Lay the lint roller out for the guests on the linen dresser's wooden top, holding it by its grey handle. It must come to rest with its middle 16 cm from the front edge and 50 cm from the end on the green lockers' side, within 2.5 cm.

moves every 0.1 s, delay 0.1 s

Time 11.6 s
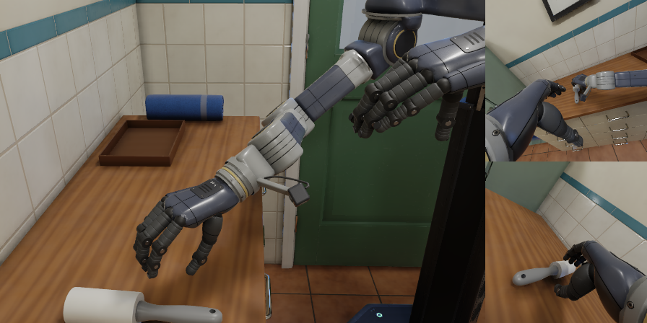C526 R472601367459588475434452442055t515511624i521582626m504582625r488583622l473584610e522587472 L545547367473594520595523518096t515512623i521394624m504394625r487393622l472396602e627569356

R505499498513483517500
R504500498511482516500e492493511
R504501499509482515500e491492513
R503500500506484512500e491493514
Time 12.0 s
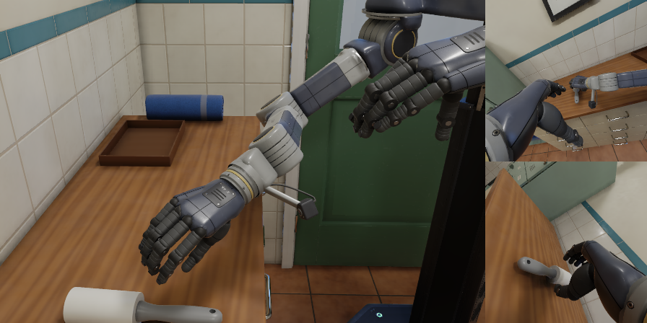C526 R473601366443579478466453419055t515511624i521582626m504582625r488583622l473584610e519584476 L545547367473594520595523518096t515512623i521394624m504394625r487393622l472396602e627569356

R502501500503485508500
R502500500502489505500
R501499501501492503500
hold
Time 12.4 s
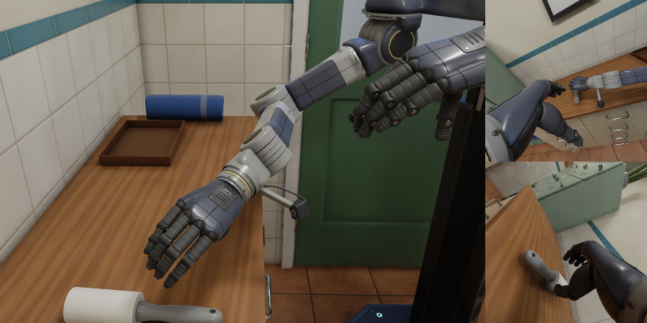C526 R474601366439573471488455412055t515511624i521582626m504582625r488583622l473584610e516582482 L545547367473594520595523518096t515512623i521394624m504394625r487393622l472396602e627569356

hold
hold
R499506497t500504500i500497499m500497500r500497500l500498500
R497513494t500506500i500495499m500495500r500495500l500497500
